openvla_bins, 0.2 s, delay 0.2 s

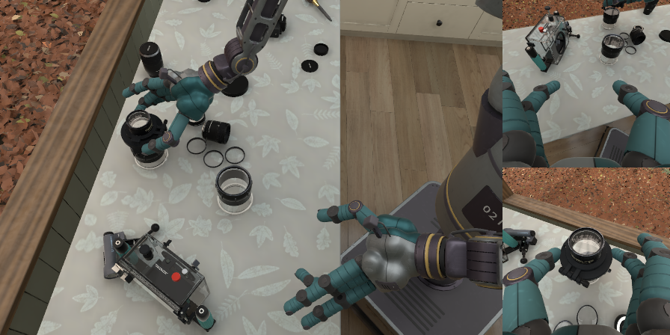R -306 -115 1141, -80 51 31, -31 -80 51, 115, tips 0 -73 232, 37 125 232, 0 70 234, -37 125 232. L 151 177 902, -75 5 67, 39 -78 49, 125, tips 0 78 232, 37 -164 207, 0 -75 235, -37 -164 207. Camera 1803, -1 -53 -85

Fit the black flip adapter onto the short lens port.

128 128 128 128 128 128 127 128 128 128 128 128 128 128 128 128 128 128 128 128 128 128 128 128 128 158 128 128 128 128 128 128 128 128 128 128 128 128
